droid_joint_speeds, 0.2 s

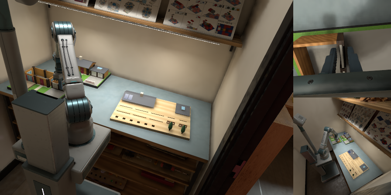R joints -44 40 0 99 1 40 -47, 440 373 57, 0 1 -100, -100 -2 0, 21. Torso joints 546. Base. Camera -570 -437 854, 82 17 -55, 29 -94 15

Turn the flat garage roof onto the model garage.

[0.02, -0.15, 0.00, 0.00, -0.01, 0.15, 0.01, 0.81, 0.000, 0.000, 0.000, 0.00]
